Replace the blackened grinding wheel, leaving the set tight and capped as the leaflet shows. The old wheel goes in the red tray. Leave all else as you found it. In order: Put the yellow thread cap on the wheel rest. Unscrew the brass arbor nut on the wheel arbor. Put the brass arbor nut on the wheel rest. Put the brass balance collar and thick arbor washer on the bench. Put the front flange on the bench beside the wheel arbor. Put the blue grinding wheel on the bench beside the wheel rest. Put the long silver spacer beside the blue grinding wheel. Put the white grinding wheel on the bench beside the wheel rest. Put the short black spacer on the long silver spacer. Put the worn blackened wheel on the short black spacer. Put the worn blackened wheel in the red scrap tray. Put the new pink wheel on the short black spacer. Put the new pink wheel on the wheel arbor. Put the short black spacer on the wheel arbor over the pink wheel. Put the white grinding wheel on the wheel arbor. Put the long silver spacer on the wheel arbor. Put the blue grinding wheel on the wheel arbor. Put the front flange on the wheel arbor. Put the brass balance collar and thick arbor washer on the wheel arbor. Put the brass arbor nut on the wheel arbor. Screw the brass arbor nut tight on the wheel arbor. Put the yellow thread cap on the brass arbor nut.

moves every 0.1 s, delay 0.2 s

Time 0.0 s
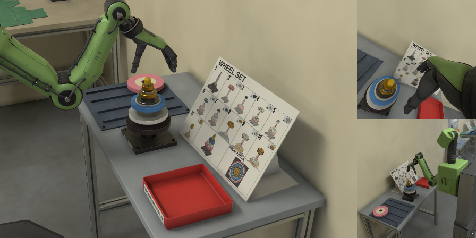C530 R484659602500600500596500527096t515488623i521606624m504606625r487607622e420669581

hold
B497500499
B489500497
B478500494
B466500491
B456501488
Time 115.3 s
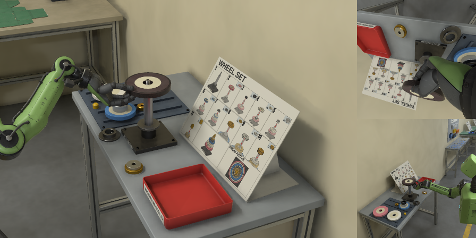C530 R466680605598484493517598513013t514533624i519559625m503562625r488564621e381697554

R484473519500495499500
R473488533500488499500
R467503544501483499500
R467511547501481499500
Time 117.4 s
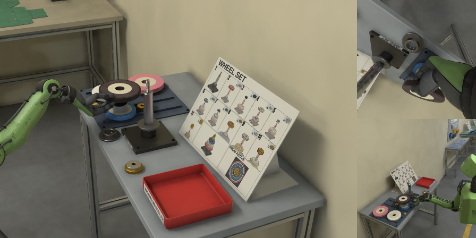C530 R445706638591485539509598516012t514533624i519559625m503562625r488563621e358717566

R501510499501498498500
R500510500
R499508500502499499500
R499504500
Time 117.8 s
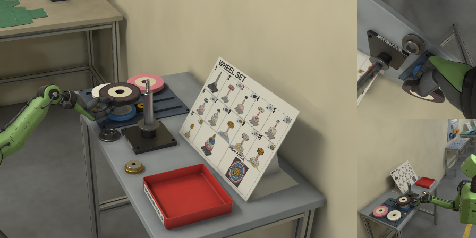C530 R446710637589483542511598516012t514533624i519559625m503562625r488563621e357717564

R499501500
hold
hold
hold
hold
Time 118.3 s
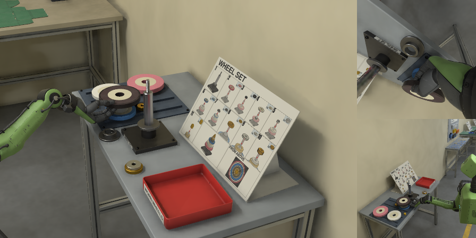C530 R446712637589483542511598516012t514533624i519559625m503562625r488563621e356717563

R499497500r500495498
hold
R499497500
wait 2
R499499500498501501500t506524490i501487495m501493497r500498500
R498498501495501502500t499500500i500499500m500499500r500499500
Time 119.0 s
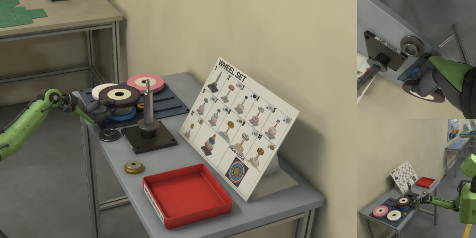C530 R446712637589483542511598516012t514533624i519559625m503562625r487563621e356717563

R498497501495502503500t500499500i500501500m500502500r500502500
R498498501495502504500t500498500i499503500m500503500r500503500
R499500501495502504500t501498500i499504500m500504500r500504500
R499500501495501503500t501493500i500505500m500506500r500506500
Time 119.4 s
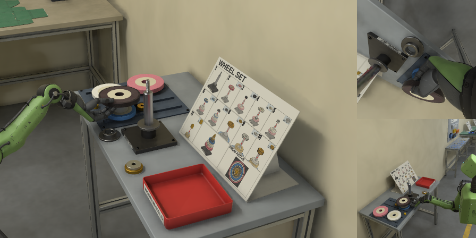C530 R445711638590489542508599510017t514531624i519562626m503563625r487564621e357717565

Rt501495500i501504499m500506500r500505500
R499500499i502503499m500503500r500502500
R494500496i502501500m501498500r500498500
R487500493500500501500
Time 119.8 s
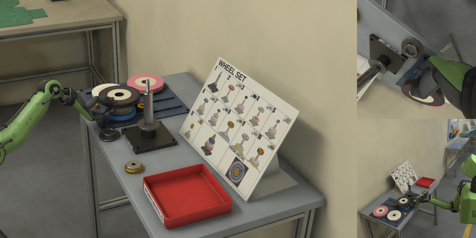C530 R445712638591494541504600504028t515526624i519567625m503570625r487570621e358717569

R481500491
R479499490501499500500i500499500m500499500
R480494491501500500500t500501500r500500501
R483488493502501501500
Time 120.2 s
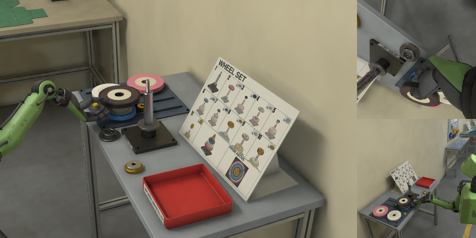C530 R439712635591495541503600504027t515526624i521568625m504567625r487568621e355718565

R487484496
R491485498501501500500
R496490499
hold
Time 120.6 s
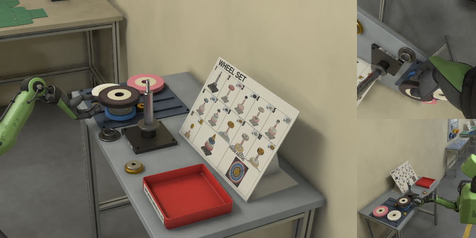C530 R433707632591495541503600507026t515527624i521567625m504567625r487568622e353718561

hold
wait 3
R501501500
hold
hold
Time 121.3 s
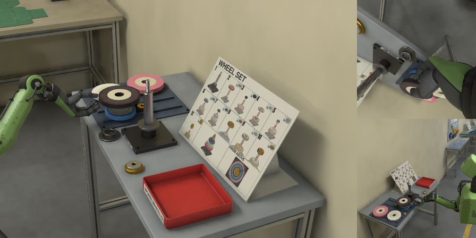C530 R432705632591494540503600507026t515527624i521567625m504567625r487568622e354717561

hold
R497494500506504503500t500491500i500509500m500509500r500509500
R495487499513509506500t500482500i500517500m500517500r501513500
R493480499523516509500t500479500i500521500m500520500r500519500
R492477499530521513500m500514500r500514499
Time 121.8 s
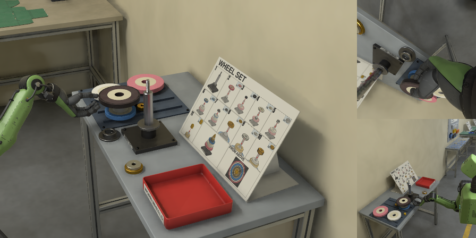C530 R432705632592495538502600510029t515525624i521569625m504569625r487570622e354718562

R494478499536526517500
R498482500538529519500
R505488503539532520500r500501500
R511492506538533521500
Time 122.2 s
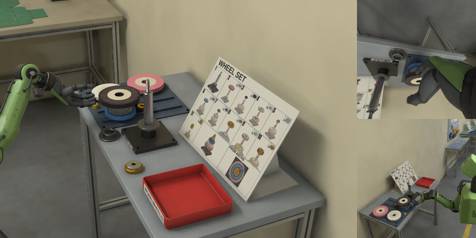C530 R429696630600502510494587549069t515505624i521589625m504589625r487589621e357717568

R517496511537534522500
R521498515535535522500
R526500519534536522500
R529500522534537522500
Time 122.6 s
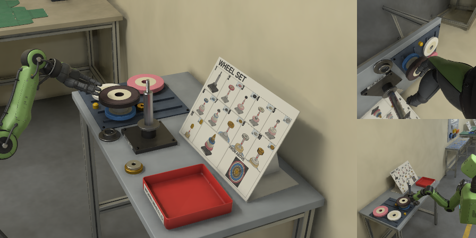C530 R433694631590536474506548587071t515504624i521590625m504589625r487590621e366714581

R531500525533538521500
R533500527532538520500
R534501529531539520500
R534501529530539519500
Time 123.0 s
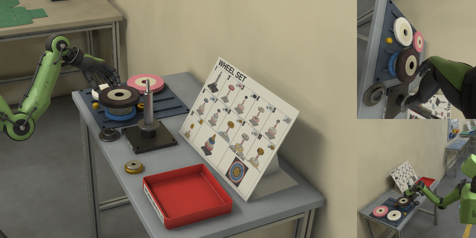C530 R444696639554575462545512588071t515504624i521590625m504589625r487590621e377705595

R532501528528537516500
R528502525525534513500
R520502518519526510500
R513501512513518506500
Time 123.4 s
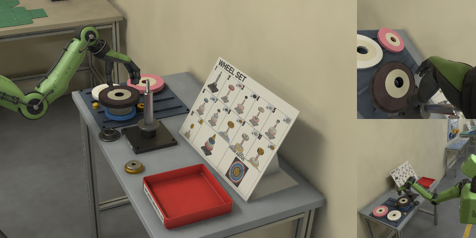C530 R456697651513597481585499553071t515504624i521590625m504589625r487590621e386692606

R507501506507509502500
hold
hold
hold
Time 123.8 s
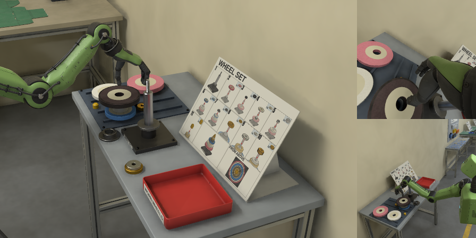C530 R462697657500600500596500527071t515504624i521590625m504589625r487590621e389686610

R499509500
R498518500
R498525501
R500525501
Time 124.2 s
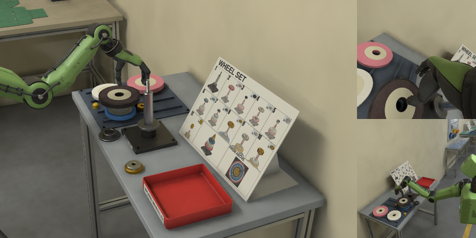C530 R462698657500600500596500527071t515504624i521590625m504589625r487590621e389687610

R500521500
R500515500
R499508500
hold
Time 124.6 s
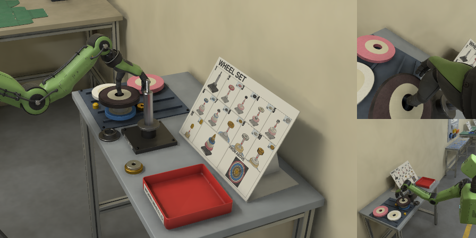C530 R462708658500600500596500527071t515504624i521590625m504589625r487590621e386691608

R500500500
hold
Rt500505500i500496500m500496500r500495500
Rt500513500i500488500m500488500r500488500
Rt500513500i500488500m500488500r500488500
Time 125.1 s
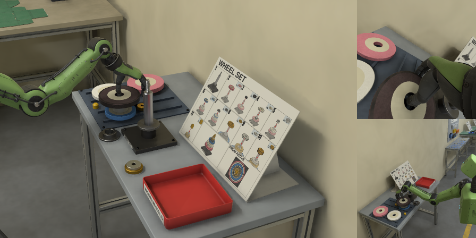C530 R461710657500600500596500527070t515504624i521590625m504589625r487590621e386692607

Rt500512500i500488500m500488500r500488500
Rt500506500i500496500m500498500r500496500
Rt502526495i500487498m500494498
Rt503543487i499477495m500489496r501497499
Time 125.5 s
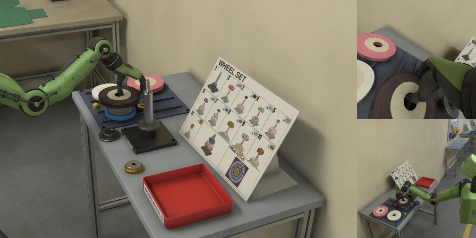C530 R462710657500600500596500527054t515512625i521581626m504580626r487576622e386692607

Rt504548484i499473494m500486496r501493499
R500499501t504548483i499470493m500483496
R500494501
R500487500
R500476500500500500500t504548482m501484496
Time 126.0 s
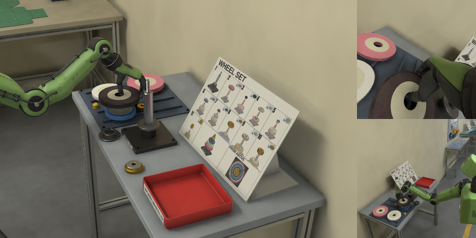C530 R461710657500600500596500527051t515514625i521580625m503580625r487576622e386692607

R500464500
R499455501
R499454501
R499454501499499501500
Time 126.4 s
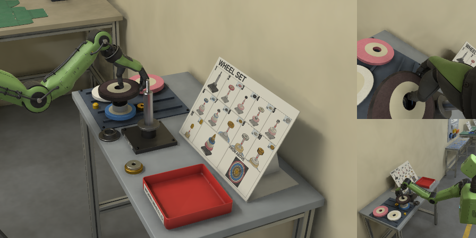C530 R462701657500600500596500527051t516514625i520580625m504579625r487575622e388689609

R500454499
R502447493
R506443484500502500500
R512448470500507500500t501548482i500471493r500494499
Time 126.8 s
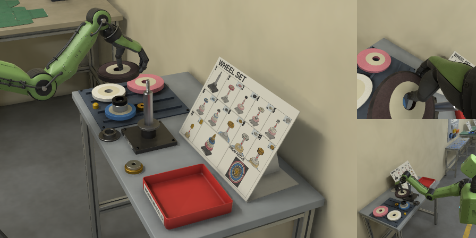C530 R462683657500600500596500529051t517514625i521580625m504579625r487575622e392680612

R517461457500511501500
R521475446500515502500
R523485441500517501500
R523492439500518501500
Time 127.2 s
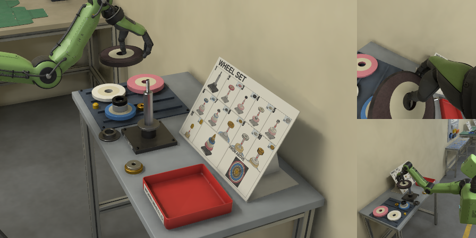C530 R468664644501600500598499518051t516514625i521580626m504579625r487575622e399668610

R522493439500518501500
R521494439500517501500
R520497438499517500500
R520503438499517500500
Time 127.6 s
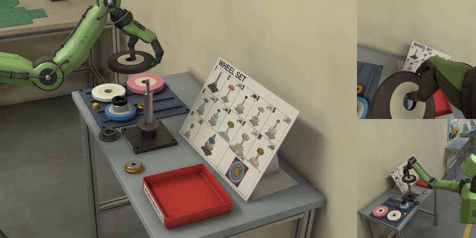C530 R477661619500600501600500492051t516514625i521580626m504579625r487575622e404663597

R519510439500517501500
R517519442500518501500
R515527446500518500500
R513537452499518500500
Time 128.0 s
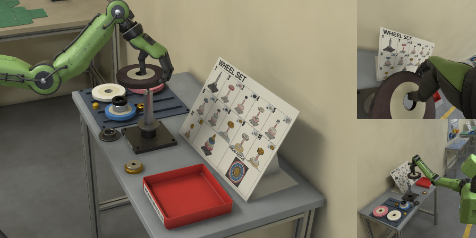C530 R486664594500600501595500468051t516514625i521580626m504579625r487575622e406660583

R510544458499517500500
R507552468499515501500
R504556478500513501500
R501557487500510501500
